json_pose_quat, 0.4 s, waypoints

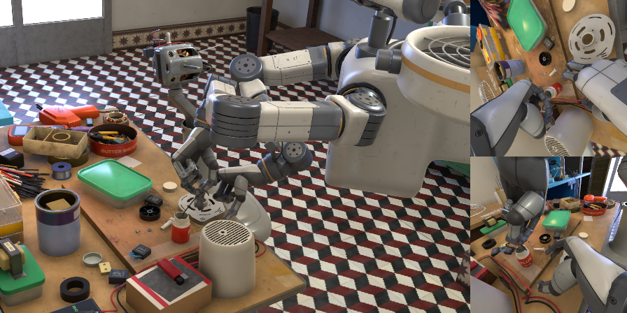R 331 144 68, 34 62 -71, 90 -44 4, 59, tips 15 10 124, 24 83 125, 6 83 125, -10 40 66, -21 39 59. L 349 192 133, -41 56 -72, -85 5 53, 0, tips 18 -40 107, 20 -51 108, 6 -45 63, -10 -43 56, -22 -42 51. Camera 151 1304 826, 11 -88 -47, -98 -17 9
{"right": {"position": [0.331, 0.144, 0.068], "rotation": [0.185, -0.781, -0.495, -0.333], "gripper": 0.059, "thumb": [0.015, 0.010, 0.124], "index": [0.024, 0.083, 0.125], "middle": [0.006, 0.083, 0.125], "ring": [-0.010, 0.040, 0.066], "little": [-0.021, 0.039, 0.059]}, "left": {"position": [0.349, 0.192, 0.133], "rotation": [0.016, -0.579, 0.723, 0.376], "gripper": 0.000, "thumb": [0.018, -0.040, 0.107], "index": [0.020, -0.051, 0.108], "middle": [0.006, -0.045, 0.063], "ring": [-0.010, -0.043, 0.056], "little": [-0.022, -0.042, 0.051]}}

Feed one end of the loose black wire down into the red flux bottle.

{"right": {"little": [-0.021, 0.040, 0.059]}, "left": {"position": [0.351, 0.187, 0.120], "thumb": [0.018, -0.045, 0.104], "index": [0.021, -0.046, 0.105], "little": [-0.021, -0.041, 0.051]}}
